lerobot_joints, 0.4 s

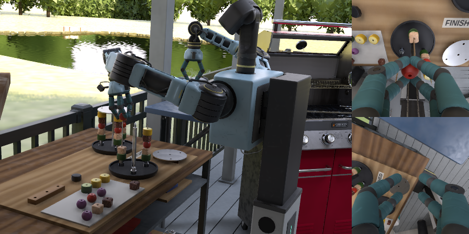R joints 123 68 -98 94 -75 112 -1, 443 -374 338, -1 0 -100, -88 -48 0, 27, tips 19 -22 131, 19 22 131, -19 22 131, -19 -22 131. L joints 107 15 -103 66 -61 98 -36, 503 65 234, -24 -1 -97, 8 -100 -1, 0, tips 19 6 131, 19 -8 132, -19 -8 131, -19 6 131. Torso joints 743. Base. Camera -467 1403 639, 47 -85 -24, -87 -50 6
{"right_j1.pos": 123.4, "right_j2.pos": 67.8, "right_j3.pos": -97.8, "right_j4.pos": 93.9, "right_j5.pos": -75.4, "right_j6.pos": 112.2, "right_j7.pos": -0.6, "right_grip.pos": 24, "right_thumb_x.pos": 18.6, "right_thumb_y.pos": -21.6, "right_thumb_z.pos": 131.3, "right_index_x.pos": 18.6, "right_index_y.pos": 21.6, "right_index_z.pos": 131.3, "right_middle_x.pos": -18.6, "right_middle_y.pos": 21.6, "right_middle_z.pos": 131.3, "right_ring_x.pos": -18.6, "right_ring_y.pos": -21.9, "right_ring_z.pos": 131.3, "left_j1.pos": 107.0, "left_j2.pos": 15.3, "left_j3.pos": -102.9, "left_j4.pos": 66.3, "left_j5.pos": -60.9, "left_j6.pos": 97.5, "left_j7.pos": -36.0, "left_grip.pos": 0, "left_thumb_x.pos": 19.2, "left_thumb_y.pos": 5.8, "left_thumb_z.pos": 131.2, "left_index_x.pos": 18.6, "left_index_y.pos": -7.8, "left_index_z.pos": 131.7, "left_middle_x.pos": -18.6, "left_middle_y.pos": -8.0, "left_middle_z.pos": 131.3, "left_ring_x.pos": -18.6, "left_ring_y.pos": 6.2, "left_ring_z.pos": 131.5, "t1.pos": 743.2, "forward.pos": 0.0, "left.pos": 0.0, "turn_left.pos": 0.0}

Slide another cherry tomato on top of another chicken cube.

{"right_j1.pos": 123.4, "right_j2.pos": 67.7, "right_j3.pos": -97.8, "right_j4.pos": 93.8, "right_j5.pos": -75.3, "right_j6.pos": 112.2, "right_j7.pos": -0.6, "right_grip.pos": 24, "right_thumb_x.pos": 18.6, "right_thumb_y.pos": -21.8, "right_thumb_z.pos": 131.3, "right_index_x.pos": 18.6, "right_index_y.pos": 22.0, "right_index_z.pos": 131.3, "right_middle_x.pos": -18.6, "right_middle_y.pos": 22.0, "right_middle_z.pos": 131.3, "right_ring_x.pos": -18.6, "right_ring_y.pos": -22.3, "right_ring_z.pos": 131.3, "left_j1.pos": 106.3, "left_j2.pos": 12.8, "left_j3.pos": -102.8, "left_j4.pos": 62.9, "left_j5.pos": -61.3, "left_j6.pos": 97.3, "left_j7.pos": -36.8, "left_grip.pos": 0, "left_thumb_x.pos": 19.0, "left_thumb_y.pos": 2.0, "left_thumb_z.pos": 129.8, "left_index_x.pos": 18.6, "left_index_y.pos": -1.0, "left_index_z.pos": 129.0, "left_middle_x.pos": -18.6, "left_middle_y.pos": -2.2, "left_middle_z.pos": 128.9, "left_ring_x.pos": -18.6, "left_ring_y.pos": -0.1, "left_ring_z.pos": 128.9, "t1.pos": 743.2, "forward.pos": -0.1, "left.pos": 0.1, "turn_left.pos": 0.0}
